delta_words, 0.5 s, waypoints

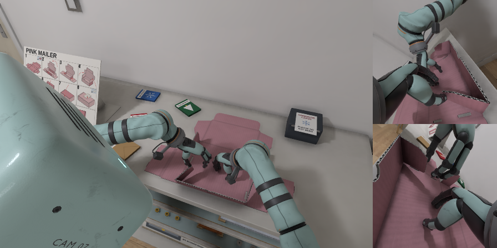R 108 677 499, 0 100 0, -55 0 83, 37, tips 13 15 104, 18 64 105, 4 64 105. L 19 622 495, 10 99 0, -99 10 5, 35, tips 13 -16 104, 18 -64 106, 3 -64 105. Base. Camera 691, -2 67 75, 100 3 0

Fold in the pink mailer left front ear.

R right 1 down 9 near 1 tipaway 0 close 3t500502500i500499500m500500500 L left 2 up 31 away 65 cw 5 tipleft 3 close 6t500495500i500504500m500502500 B500500500
